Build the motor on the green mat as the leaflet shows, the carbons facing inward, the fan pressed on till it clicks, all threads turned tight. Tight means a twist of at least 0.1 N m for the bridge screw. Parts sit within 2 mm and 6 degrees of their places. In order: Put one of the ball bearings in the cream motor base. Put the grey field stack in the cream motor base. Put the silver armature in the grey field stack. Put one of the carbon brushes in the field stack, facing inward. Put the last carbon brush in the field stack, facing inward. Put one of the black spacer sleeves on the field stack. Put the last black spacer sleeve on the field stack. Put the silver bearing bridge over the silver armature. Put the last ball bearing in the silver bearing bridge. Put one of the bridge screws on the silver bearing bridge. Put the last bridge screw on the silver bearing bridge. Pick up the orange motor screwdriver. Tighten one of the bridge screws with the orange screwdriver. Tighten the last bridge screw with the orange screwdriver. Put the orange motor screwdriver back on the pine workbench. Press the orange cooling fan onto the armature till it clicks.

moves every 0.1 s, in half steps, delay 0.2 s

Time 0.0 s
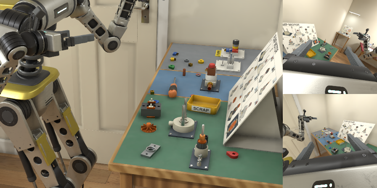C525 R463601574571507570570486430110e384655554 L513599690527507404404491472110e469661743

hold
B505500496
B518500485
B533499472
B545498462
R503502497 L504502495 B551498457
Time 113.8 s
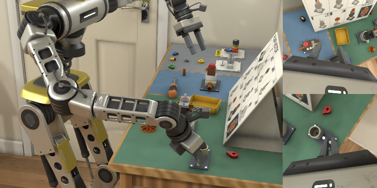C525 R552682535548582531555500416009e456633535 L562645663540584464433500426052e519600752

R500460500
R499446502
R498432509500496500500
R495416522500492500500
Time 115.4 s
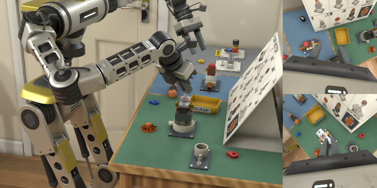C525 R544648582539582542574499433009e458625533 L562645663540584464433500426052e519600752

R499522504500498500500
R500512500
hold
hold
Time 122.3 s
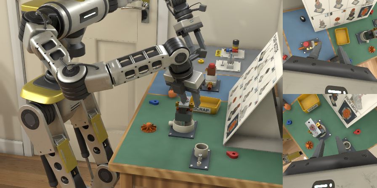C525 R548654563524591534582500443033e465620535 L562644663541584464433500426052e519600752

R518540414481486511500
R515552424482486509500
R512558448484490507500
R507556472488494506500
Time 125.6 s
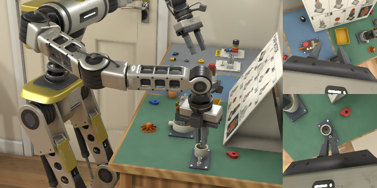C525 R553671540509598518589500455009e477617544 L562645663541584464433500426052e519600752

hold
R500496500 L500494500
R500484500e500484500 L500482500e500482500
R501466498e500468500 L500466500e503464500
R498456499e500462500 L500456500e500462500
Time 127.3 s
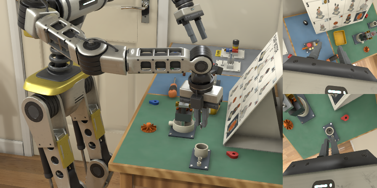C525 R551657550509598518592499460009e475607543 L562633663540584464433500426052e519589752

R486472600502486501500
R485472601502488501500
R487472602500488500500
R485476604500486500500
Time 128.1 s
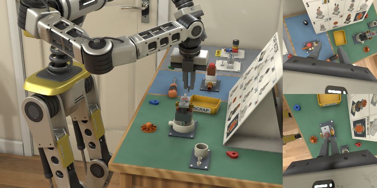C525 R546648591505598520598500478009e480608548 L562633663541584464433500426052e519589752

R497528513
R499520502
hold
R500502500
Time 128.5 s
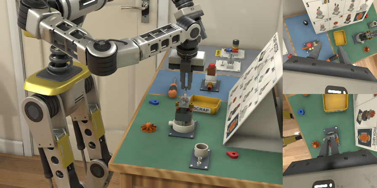C525 R545654597504598520598500480009e481611550 L562633663540584464433500426052e519589752

R501502498
hold
hold
hold
hold
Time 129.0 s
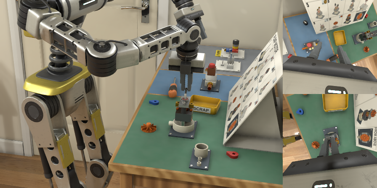C525 R545654597504598520598500480009e481611550 L562633663541584464433500426052e519589752

R503502500
R503506500
R503510500
R500510500
R500508500501500498500
R500508500
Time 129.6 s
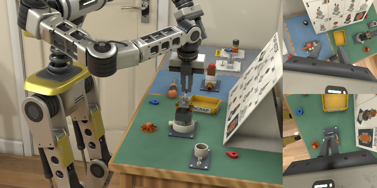C525 R545656597504598520598500480009e481611551 L562633663541584464433500426052e519589752

R500510500
R500510500
R501508498
R500508500
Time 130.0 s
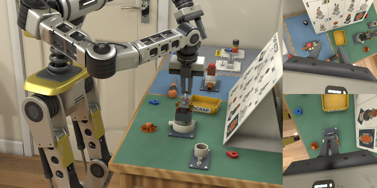C525 R545658597505598520598499480009e480612550 L562633663541584464433500426052e519589752

R500510500
R500512500
R500500500
hold
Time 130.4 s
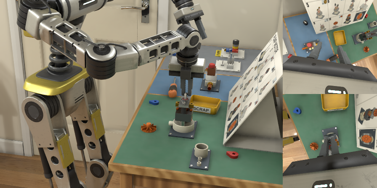C525 R545659597505598520598499480009e480613550 L562633663541584464433500426052e519589752

hold
hold
hold
hold
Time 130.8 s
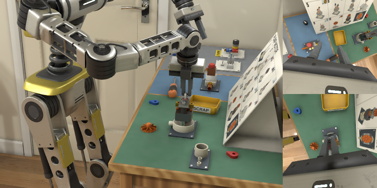C525 R545659597505598520598499480009e480613550 L562633663541584464433500426052e519589752

R500496500
R500492500
R500490500
R500494500
R500496500
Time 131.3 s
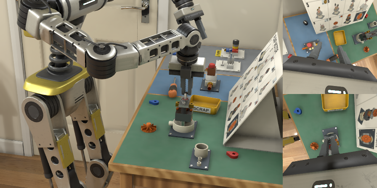C525 R545657597505598520598499480009e480612550 L562633663541584464433500426052e519589752

hold
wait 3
R500502500
R500504500499500502500
R499506502
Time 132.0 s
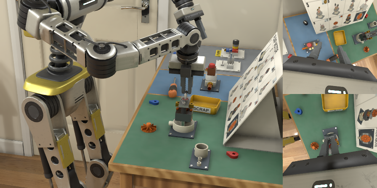C525 R545657597505598520598499480009e480612550 L562633663541584464433500426052e519589752

R499508502
R500512500
R500512500
R500512500
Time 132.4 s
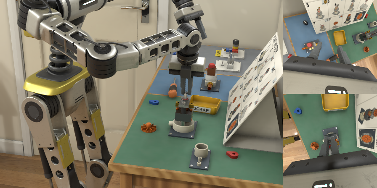C525 R545658597504598520598500480009e480613551 L562633663541584464433500426052e519589752

R500512500
R500508500
hold
hold
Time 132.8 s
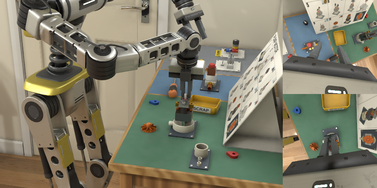C525 R545661597504598520598500480009e480613551 L562633663541584464433500426052e519589752

R501502498500500500510
R501500498
R502498501
hold
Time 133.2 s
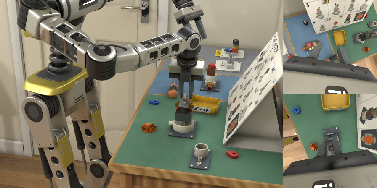C525 R545661597504598520598500480019e480613551 L562633663540584464433500426052e519589752

R500494500
R500488500
R500482500
R499478502500500500522
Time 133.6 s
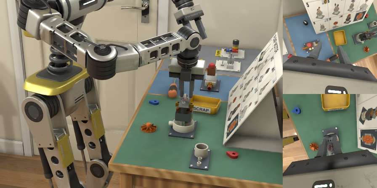C525 R545659597504598520598500480019e480613551 L562633663540584464433500426052e519589752

R500476500
R501476498
R500482500
R499488502
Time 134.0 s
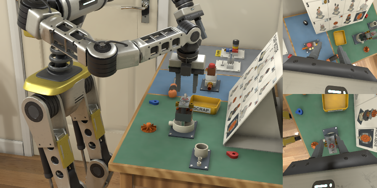C525 R545654597504598520598500480041e481610550 L562633663541584464433500426052e519589752

R500494500
hold
hold
L487504503500506500507
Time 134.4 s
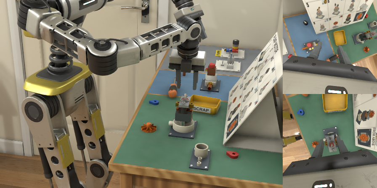C525 R545653597504598520598500480041e481610550 L562633663540584464433500426052e519589752

L473512504500514500513
L464522507502524501500
L461530507502530501507
L464534507502532501500
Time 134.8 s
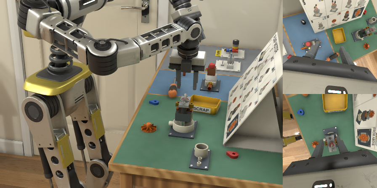C525 R545653597504598520598500480041e481610550 L556637664535584459424500435072e516590755

L464538507502532501507
L467540506502532501500
L468542505502534501500
L473544504502534501500
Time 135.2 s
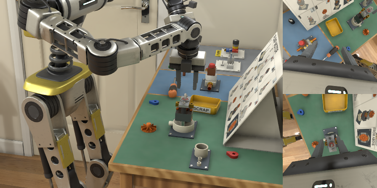C525 R545653597504598520598500480041e481610550 L548645665523585453410500456079e511592759

L476544504502532501500
L479546504502532501500
L482548503503534500500
L485548503503534500500
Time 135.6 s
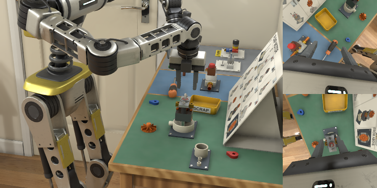C525 R545653597504598520598500480041e481610550 L543655666510586449402500481079e510593759

L487548503502532501500
L492548501502528501500
L494548501503522500500
L496540502501514498500
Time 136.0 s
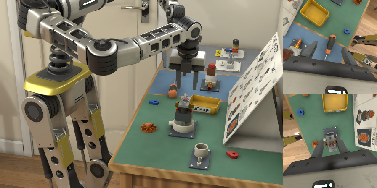C525 R545653597504598520598500480041e481610550 L540666666498587450400500504079e513595757

L499530502
L500518500
L500508500
L500502500
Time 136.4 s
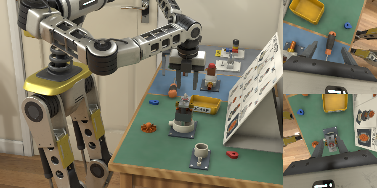C525 R545653597504598520598500480041e481610550 L540672667496587450400500508079e516596755

hold
hold
L496512499500504500466
L493528499500508500500
L494542501e516506487
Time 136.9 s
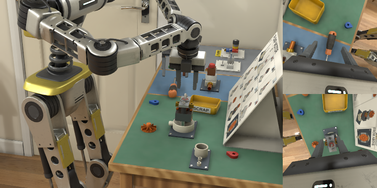C525 R545653597504598520598500480041e481610550 L540672667496587450400500508079e516597755

L497550500e518508484
L500544500e517506485
L500534500e512508489
L501520498
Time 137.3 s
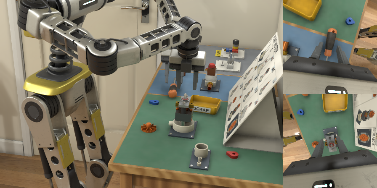C525 R545653597504598520598500480041e481610550 L539683667494587451401500511045e520598752

L500510500
hold
hold
L500500500500500500460
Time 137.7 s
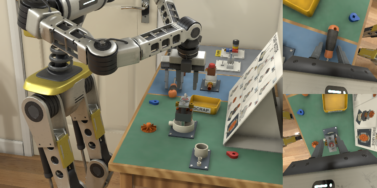C525 R545653597504598520598500480041e481610550 L539686666495587450401500511045e520599751

L500500500500500500460
L500500500500500500467
hold
hold
